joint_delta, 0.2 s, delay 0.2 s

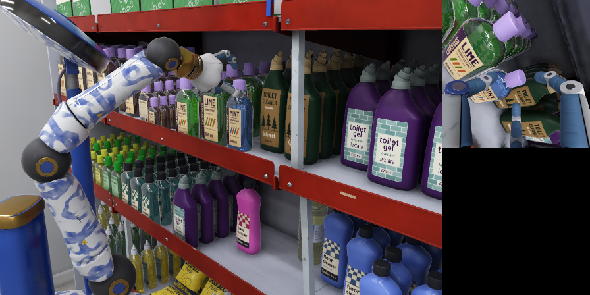R joints -36 -26 -10 83 32 61 28, 328 233 565, 50 80 -33, 82 -32 47, 72, tips 0 -44 146, 38 22 147, -38 22 147. Torso joints 536. Camera 419 -861 696, -10 96 -27, 99 10 -1

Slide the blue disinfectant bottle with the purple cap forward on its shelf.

R497537520490503464499501i500500500m500500500
